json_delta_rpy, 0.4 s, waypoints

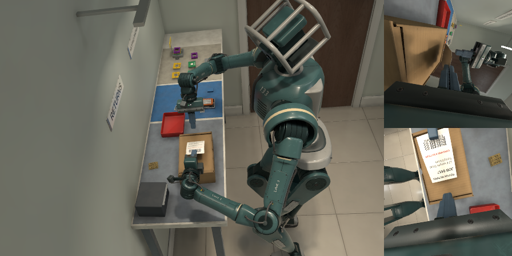R 419 -46 142, -2 34 -94, 100 4 0, 0. L 411 104 127, -4 -98 -18, 0 -18 98, 0. Base. Camera 228 1121 1285, 12 -70 -70, -99 -4 -13

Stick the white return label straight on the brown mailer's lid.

{"right": {"position": {"x": -3.2, "y": 38.3, "z": -22.6}, "rotation": {"roll": -0.1, "pitch": 0.5, "yaw": -0.1}}, "left": {"position": {"x": 4.4, "y": 4.0, "z": -32.4}, "rotation": {"roll": 2.1, "pitch": -0.1, "yaw": -0.4}}, "base": {"forward": 0.0, "left": -0.1, "turn_left": 0.0}}
